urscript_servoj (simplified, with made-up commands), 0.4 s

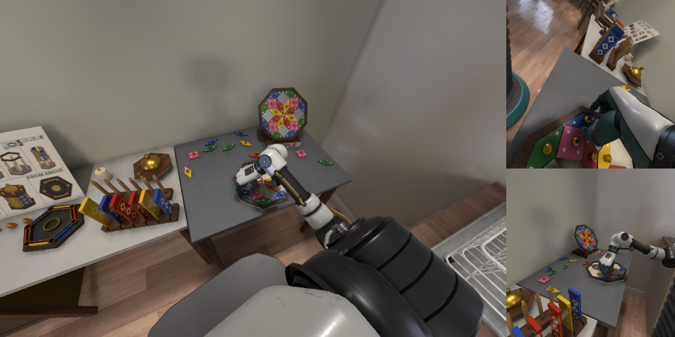R joints 7 29 113 62 -88 -47, 415 -247 819, 2 3 -100, 43 90 3, 18, tips 15 24 124, 15 70 126, 6 44 74, -10 41 65, -22 39 59. Torso joints 337. Base. Camera 77 -48 1433, 53 -37 -76, -55 -84 2
servoj([0.1171, 0.5135, 1.9649, 1.0838, -1.5355, -0.8211])
rq_move(208)
set_thumb([0.015, 0.024, 0.124])
set_index([0.015, 0.070, 0.126])
set_middle([0.006, 0.044, 0.074])
set_ring([-0.010, 0.041, 0.065])
set_little([-0.022, 0.039, 0.059])
set_torso([0.337])
set_base([0.000, 0.000, 0.0000])

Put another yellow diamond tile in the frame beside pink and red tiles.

servoj([0.1362, 0.5410, 2.0074, 1.1097, -1.5586, -0.7638])
set_middle([0.006, 0.044, 0.075])
set_ring([-0.010, 0.040, 0.066])
set_little([-0.021, 0.039, 0.059])
